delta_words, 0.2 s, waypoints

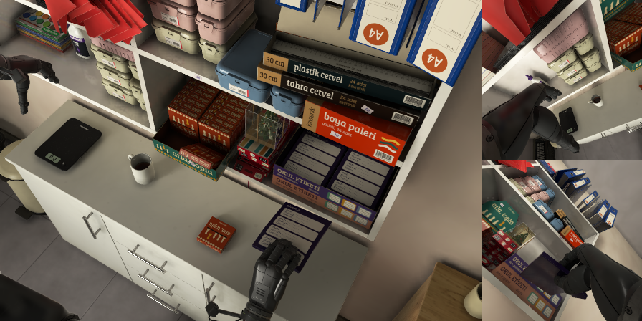R 98 972 464, 54 19 82, -6 -96 26, 5, tips 16 37 124, 22 57 126, 5 57 125, -12 53 122, -28 53 109. L -504 862 833, 0 100 0, -42 0 -91, 96, tips 15 12 123, 21 -106 124, 4 -106 125, -13 -107 122, -28 -104 102. Camera 1470, 0 81 59, 100 0 0

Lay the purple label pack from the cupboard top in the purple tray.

R right 8 up 51 away 10 tipaway 8 ccw 5 tipright 3 close 5t500517494i498488496m500494497r501498499l500501500 L right 0
